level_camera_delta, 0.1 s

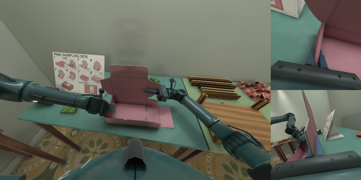R 64 364 404, -99 -11 10, 9 7 99, 2. L -157 472 346, 5 85 53, 100 0 -9, 12. Base. Head 0 42. Camera 509, 0 67 74, 100 0 0

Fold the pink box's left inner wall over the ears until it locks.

R497504498498499500498 L501500501500499500494 B500500500 E499500
